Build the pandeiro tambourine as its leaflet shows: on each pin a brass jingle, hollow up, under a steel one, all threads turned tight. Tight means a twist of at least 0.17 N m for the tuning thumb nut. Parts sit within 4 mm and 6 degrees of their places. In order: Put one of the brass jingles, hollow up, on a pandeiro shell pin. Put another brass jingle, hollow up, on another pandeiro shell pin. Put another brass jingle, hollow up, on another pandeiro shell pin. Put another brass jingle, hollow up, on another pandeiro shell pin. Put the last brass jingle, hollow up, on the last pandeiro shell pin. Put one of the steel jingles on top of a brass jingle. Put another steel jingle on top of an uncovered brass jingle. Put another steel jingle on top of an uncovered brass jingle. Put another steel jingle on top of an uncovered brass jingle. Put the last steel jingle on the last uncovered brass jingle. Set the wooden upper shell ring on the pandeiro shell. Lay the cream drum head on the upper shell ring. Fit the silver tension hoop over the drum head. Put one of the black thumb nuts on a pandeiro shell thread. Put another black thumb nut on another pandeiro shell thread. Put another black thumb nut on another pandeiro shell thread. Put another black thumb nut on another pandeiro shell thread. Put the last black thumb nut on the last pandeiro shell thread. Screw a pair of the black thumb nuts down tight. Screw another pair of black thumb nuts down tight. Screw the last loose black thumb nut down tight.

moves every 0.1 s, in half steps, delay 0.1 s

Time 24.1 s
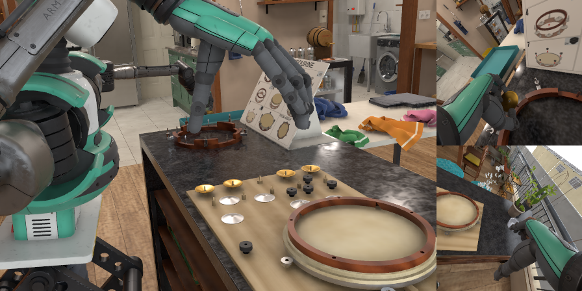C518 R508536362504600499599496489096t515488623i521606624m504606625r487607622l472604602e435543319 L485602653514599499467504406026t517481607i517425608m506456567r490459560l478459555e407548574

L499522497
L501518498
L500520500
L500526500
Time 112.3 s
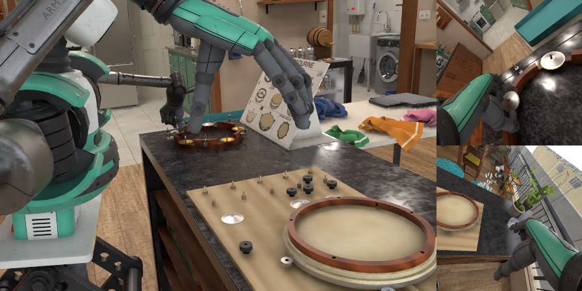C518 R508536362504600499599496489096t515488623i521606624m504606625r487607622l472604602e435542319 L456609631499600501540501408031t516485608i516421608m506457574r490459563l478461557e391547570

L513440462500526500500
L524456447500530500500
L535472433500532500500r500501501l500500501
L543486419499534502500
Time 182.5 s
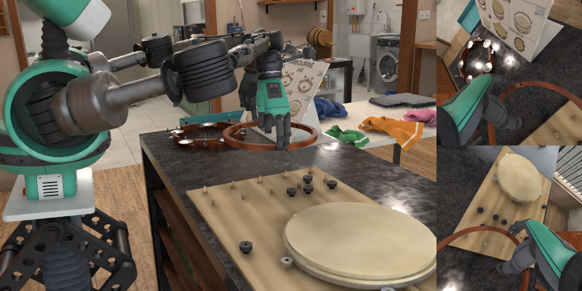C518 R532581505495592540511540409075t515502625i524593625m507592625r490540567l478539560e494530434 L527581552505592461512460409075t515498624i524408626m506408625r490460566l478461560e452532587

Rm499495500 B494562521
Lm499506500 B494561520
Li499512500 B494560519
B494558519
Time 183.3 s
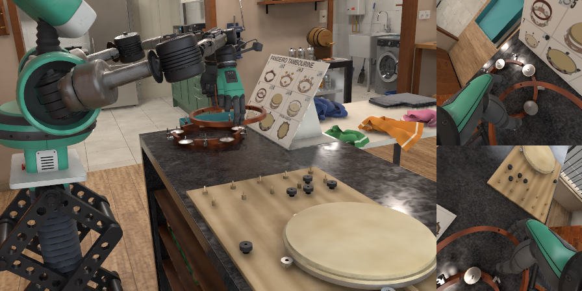C518 R508581567491592539522540411075t515502625i523592625m506592625r490540567l478539560e478530492 L497581613510592461523460411075t515498624i523408625m506408625r490460566l478461560e419532638

B496538512
Lm500505500 B497532511
B498526509
B498520507
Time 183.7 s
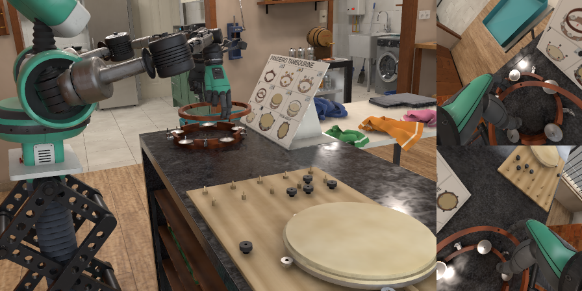C518 R498581586489592538525540412075t515502625i524592625m507592625r490540567l478539560e472530510 L486581632511592462526460412075t515498624i523408625m506409625r490460566l478461560e407532654

Ri499486501 Li500512501 B499514504
Rm500496500 B500508502
Ri499486500 Lm501505500
hold
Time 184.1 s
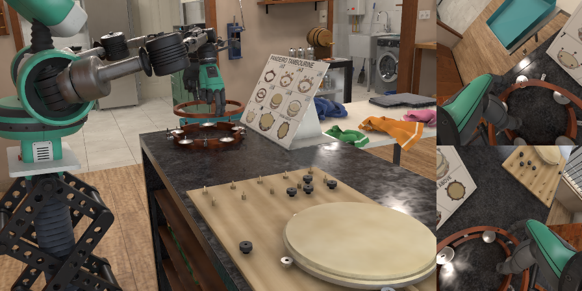C518 R495581594489592538526540412075t515502625i524592626m507592625r490540567l478539560e469530517 L482581640512592462527460412075t515498624i524408625m506408625r490460566l478461560e402532661

hold
hold
hold
Ri498486500 Lm499505499
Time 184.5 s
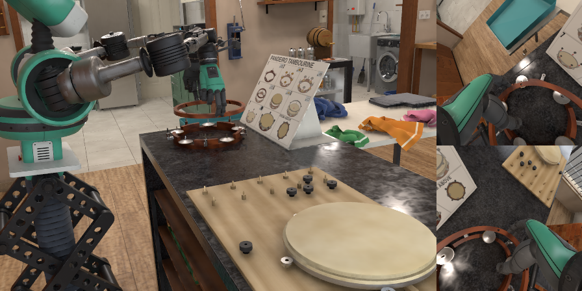C518 R495581593488592538526540412075t515502625i524592625m507592625r490540567l478539560e469530517 L482581639512592462527460412075t515498624i524408626m507408625r490460566l478461560e402532661

Li499513500
hold
Rm500496500
Lm500505500
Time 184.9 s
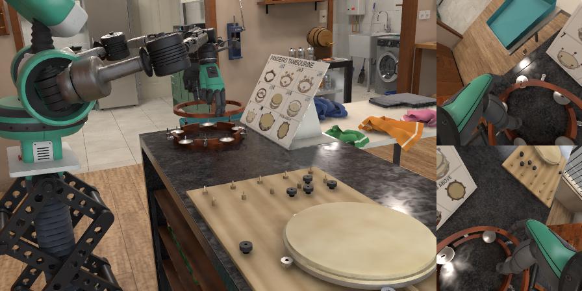C518 R495581593488592538526540412075t515502625i523592625m506591625r490540567l478539560e469530517 L482581639512592462527460412075t515498624i524408625m506408625r490460566l478461560e402532661

Li499512500
R494500509 L501500490
R493510513i500487501m500497500 L497510494499500499500
R490522518503498500500 L490522499
R488534527503496500500 L484534504497498497500i499512501m500505501
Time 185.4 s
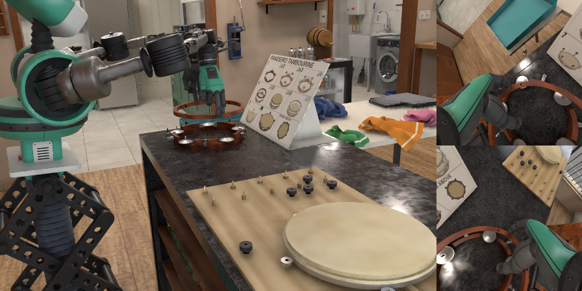C518 R495583594489592538526540412075t515502625i524592625m506592625r490540567l478539560e469530517 L481582640512592463528461412075t515498624i524408625m506408625r490460566l478461560e402533661

R483540531504494499500 L483540509497498497500
R485536527 L487536507
R489524520503496500500 L490524502499500499500
R493512513 L494512494i499514501m499506500
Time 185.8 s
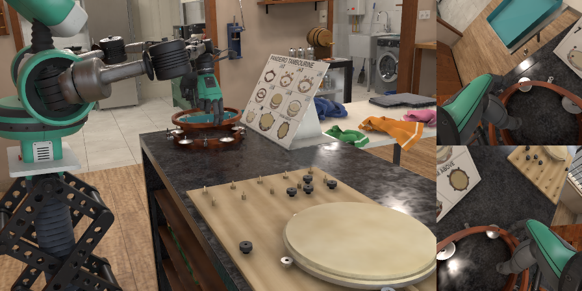C518 R492590598488592538529540413075t515502625i524592625m506592625r490540567l478539560e470533520 L478590644514592463529461413076t515498624i524408625m506408626r490460566l478461560e399536665

Ri499485500 L500504492
hold
hold
hold
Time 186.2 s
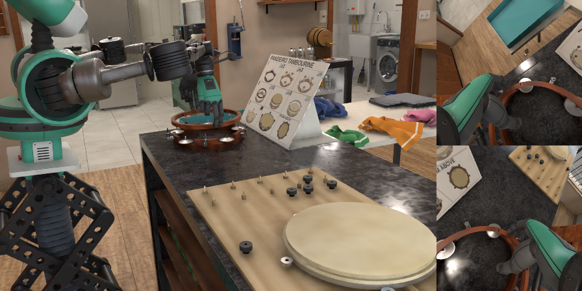C518 R492591598488592538529540413075t515502625i524592625m506592625r490540567l478539560e470534521 L478591644514592464530461413075t515498624i524408626m506408626r490460566l478461560e398537666

Li499513500m500505499
hold
hold
Lm501504500
R496506510 L503506489
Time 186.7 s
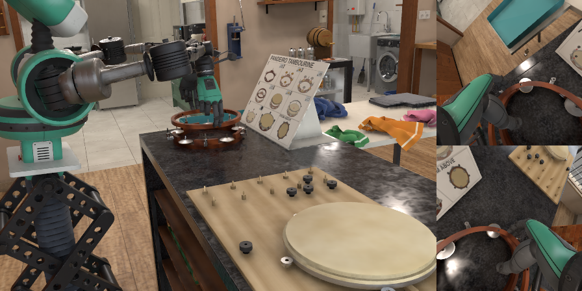C518 R492591598488592538529540413075t515502625i524592625m506592625r490540567l478539560e470534521 L478591644514592464530461413075t515498624i523408625m506409625r490460566l478461560e398537666

R496516510 L503518489
R496524510m501497500 L503526489
R496526510 L501526490
R494522509 L500522489
